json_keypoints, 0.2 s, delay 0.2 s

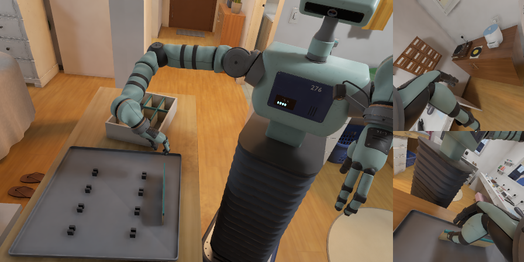R 305 -386 140, -22 -2 -98, -14 99 1, 20, tips 13 23 105, 17 56 105, 3 56 105. L 496 115 444, 0 0 -100, -100 0 0, 81, tips 13 10 103, 18 -89 104, 3 -90 105. Base. Camera 892 -13 749, -75 -30 -59, -45 88 12
{"right": {"points": [330.4, -383.4, 256.8, 307.5, -405.7, 139.4, 301.7, -365.8, 139.9], "thumb": [13.1, 23.0, 104.6], "index": [17.5, 55.6, 105.2], "middle": [2.9, 56.1, 105.1]}, "left": {"points": [495.9, 115.0, 563.6, 445.8, 115.3, 443.5, 546.4, 115.3, 443.6], "thumb": [12.7, 10.3, 103.3], "index": [17.8, -89.1, 104.3], "middle": [3.5, -89.5, 105.2]}, "base": [0.0, 0.0, 0.000]}

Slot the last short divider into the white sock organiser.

{"right": {"points": [399.3, -306.6, 236.8, 380.5, -339.3, 121.0, 360.8, -303.8, 121.4], "thumb": [12.7, 22.3, 104.3], "index": [17.5, 55.7, 105.2], "middle": [3.0, 56.4, 105.1]}, "left": {"points": [498.1, 117.6, 562.6, 447.9, 117.6, 442.6, 548.5, 117.6, 442.7]}, "base": [0.1, 0.1, 0.001]}
